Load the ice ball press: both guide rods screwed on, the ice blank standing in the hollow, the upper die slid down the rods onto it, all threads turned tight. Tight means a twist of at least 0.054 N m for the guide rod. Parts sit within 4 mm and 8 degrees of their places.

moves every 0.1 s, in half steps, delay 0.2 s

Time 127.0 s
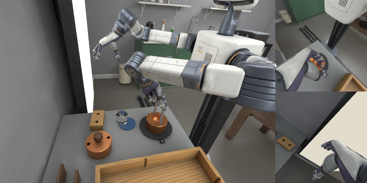C532 R466564427500600500403500477096t515488623i521606624m504606625r487607622l472604602e514543508 L535589364548579461484464408023t515472624i524434625m506434625r490460562l479461557e569532313

Lr500500502l500500501
Lr500499501
Lr500499501
hold
R501504496t500508501i500493501m500492500r500492500l500494503 L502496500
R508512485t500512501i500488501m500488500r500488500l500491505 L502480500
R516526468500498500500t500514501i500486501m500488500r500488500 L500462498
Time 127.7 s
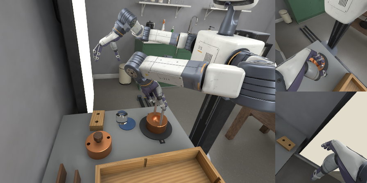C532 R466564427500600500403500477096t515488623i521606624m504606625r487607622l472604602e514543508 L535589364548579461484464408022t515472624i523435625m506435625r490460566l478461559e569532313

R527542446500496500500t500502500i500499500m500499500r500494500l501496502 L497442490503496504500
R537558429500494500500t500512501i500495501m500497500r500495500l501495502 L490432473508488511500e536472481
R545570411500494500500t500502500i500500499m500499500 L482436438518470526500
R550578403500494500500t500513500i500494500m500495500 L476446408524454541500
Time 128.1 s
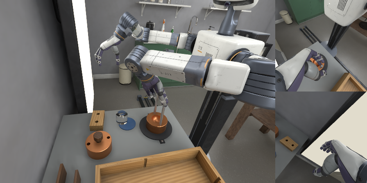C532 R469569421500600500403500476077t515501625i521593626m504594625r488593622l472596607e513545504 L535582363547579462485465408022t515472624i523435625m506435625r490460566l478461559e571530313

R553582396500494500500t500497499i500502499m500499500 L471452389525444551500
R553582396500494500500t500504500i500497500m500498500 L471456391521444554500
R551582398500494500500t500495500i500499500m500498500 L475462404515450550500e612522461
R546578407500494500500i500499500 L480470426508460541500
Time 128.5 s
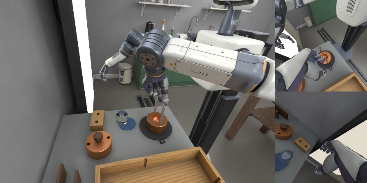C532 R478584401500600500404500472066t515510625i521590626m504592625r488590622l473592608e512551490 L529571348532594486520479404022t515472624i523435625m506435625r490460566l478461559e590529302

R538576424500494500500e515544429 L485476446504470532500
R529568444 L489484465501480520500
R516558468 L494494483499490510500
R506540487
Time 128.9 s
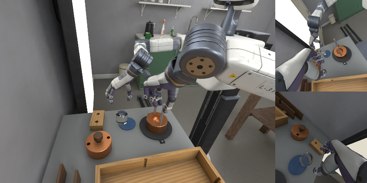C532 R488601382500600501405500468069t515505625i521589625m504590625r488590622l473592608e514559474 L524564332505600500551498414022t515472624i523435625m506435625r490460566l478461559e609534295

R500522498
hold
L500500500
hold
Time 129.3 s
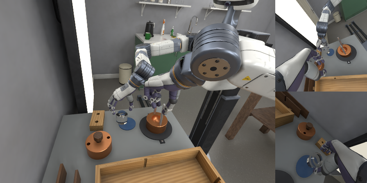C532 R490610378500600500405500467070t515505625i521589625m504590625r488590622l473592608e515564470 L523564330500600500555500416022t515472624i523435625m506435625r490460566l478461559e611534295

hold
hold
hold
hold
L500500502
